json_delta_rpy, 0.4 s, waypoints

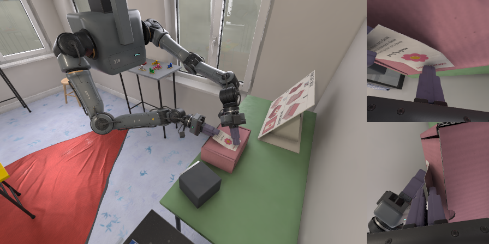R 648 -17 903, 98 13 -17, -17 0 -99, 8. L 745 -13 899, 49 -46 -74, 68 73 0, 0. Base. Camera 871 -564 1420, -47 63 -62, 81 59 -2

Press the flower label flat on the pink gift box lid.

{"right": {"position": {"x": -47.7, "y": -1.3, "z": -4.1}, "rotation": {"roll": -1.0, "pitch": 0.3, "yaw": -5.1}, "grip": 0.10}, "left": {"position": {"x": -0.5, "y": -0.1, "z": -1.8}, "rotation": {"roll": 0.0, "pitch": 0.1, "yaw": 0.0}}}
